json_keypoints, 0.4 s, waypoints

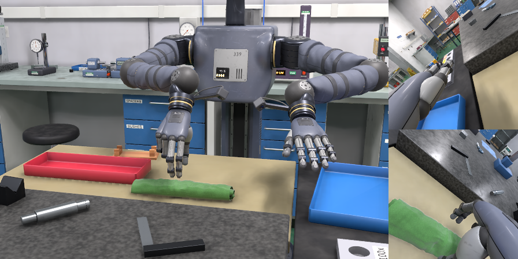R 704 9 872, 0 -1 -100, 100 6 0, 71, tips 15 4 124, 24 90 125, 7 89 125, -9 40 66, -21 39 60. L 706 297 882, 31 7 -95, -92 -22 -31, 30, tips 55 -104 74, 27 -143 97, 5 -153 102, -18 -144 98, -40 -122 85. Base. Camera 1682 349 1238, -92 -29 -26, -29 96 -1
{"right": {"points": [703.8, 9.7, 992.0, 658.8, 6.1, 871.9, 749.5, 11.7, 872.1], "thumb": [15.3, 3.7, 124.2], "index": [23.8, 89.8, 125.4], "middle": [6.7, 89.4, 125.4], "ring": [-9.5, 39.9, 66.2], "little": [-21.0, 39.4, 59.6]}, "left": {"points": [669.0, 288.0, 996.1, 682.8, 291.3, 874.4, 728.5, 302.4, 890.0], "thumb": [55.2, -103.8, 74.1], "index": [26.9, -143.4, 96.8], "middle": [4.8, -153.4, 101.7], "ring": [-17.9, -144.3, 97.8], "little": [-39.9, -122.4, 85.5]}, "base": [0.0, 0.0, 0.000]}

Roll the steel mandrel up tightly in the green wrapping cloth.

{"right": {"points": [709.5, 20.6, 935.9, 664.5, 17.5, 815.9, 754.9, 23.4, 816.0], "thumb": [15.3, 3.8, 124.2], "index": [23.7, 90.0, 125.4], "middle": [6.6, 89.6, 125.5], "ring": [-9.5, 40.6, 66.3], "little": [-20.8, 39.4, 59.6]}, "left": {"points": [669.0, 287.8, 996.1, 682.8, 291.1, 874.4, 728.5, 302.2, 890.0], "thumb": [55.2, -103.7, 74.2], "index": [27.2, -143.2, 96.7], "ring": [-18.0, -144.4, 97.7], "little": [-39.9, -122.5, 85.3]}}
